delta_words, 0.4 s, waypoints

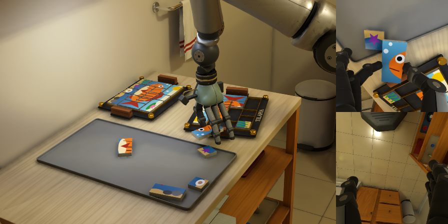R 605 575 1314, 0 100 0, -96 0 29, 126, tips 0 -75 145, 23 74 147, 0 74 147, -23 74 147. L 78 720 1323, 2 100 -2, -51 3 86, 36, tips 0 29 145, 23 -79 145, 0 -25 147, -23 -82 144. Base. Camera 1632, -3 45 89, 100 6 0

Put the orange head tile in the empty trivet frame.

R right 0 L right 38 away 69 cw 32 close 15t500491497i500500500m500514497r500502501 B500500500
